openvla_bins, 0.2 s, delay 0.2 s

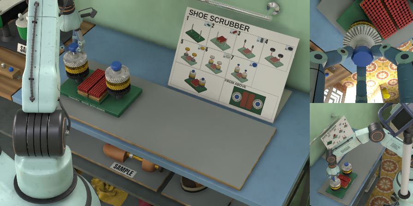R -291 -202 1830, 3 73 68, -19 67 -72, 31, tips 0 -23 146, 22 13 146, -19 11 147. Base. Camera 1274, -4 -74 -68

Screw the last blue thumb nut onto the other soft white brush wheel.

128 129 129 128 128 128 29 128 129 128 127 127 127 129 127 127 128 128 128
